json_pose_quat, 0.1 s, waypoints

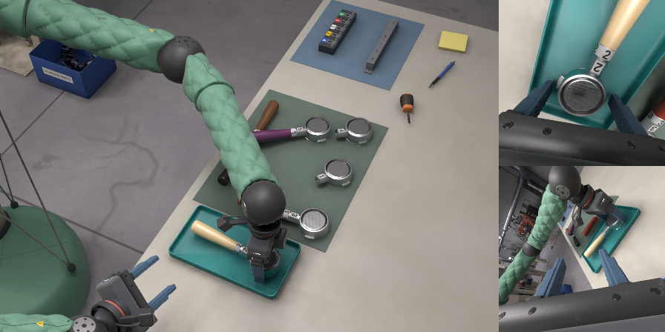R 907 -93 197, 0 94 -33, 71 -24 -67, 54. L 998 132 27, 0 0 -100, -28 96 0, 90. Camera 1434 -529 1291, -37 53 -77, 84 54 -3
{"right": {"position": [0.907, -0.093, 0.197], "rotation": [0.533, -0.754, -0.314, -0.220], "gripper": 0.054}, "left": {"position": [0.998, 0.132, 0.027], "rotation": [0.000, -0.141, 0.990, -0.001], "gripper": 0.090}}

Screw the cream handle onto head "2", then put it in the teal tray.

{"right": {"rotation": [0.532, -0.755, -0.314, -0.220]}, "left": {"position": [0.998, 0.132, 0.030], "rotation": [-0.003, -0.146, 0.989, -0.003]}}
